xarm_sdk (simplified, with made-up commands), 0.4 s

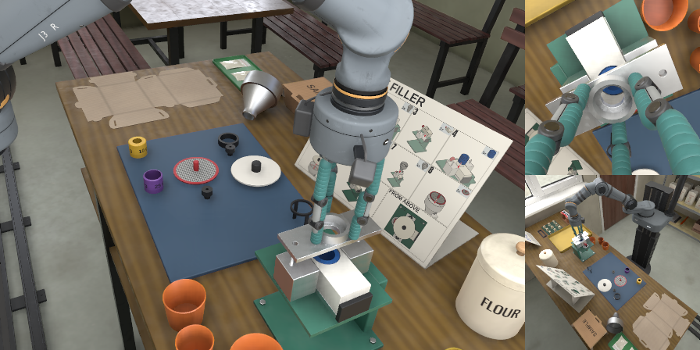R 584 -313 242, 0 0 -100, -98 -19 0, 49. Base. Camera 206 -679 710, 45 66 -60, 85 -52 7
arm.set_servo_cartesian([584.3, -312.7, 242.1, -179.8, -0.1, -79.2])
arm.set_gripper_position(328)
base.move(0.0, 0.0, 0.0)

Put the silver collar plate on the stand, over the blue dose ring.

arm.set_servo_cartesian([583.0, -313.4, 239.9, -179.7, -0.1, -79.2])
arm.set_gripper_position(265)
base.move(0.0, -0.2, 0.0)
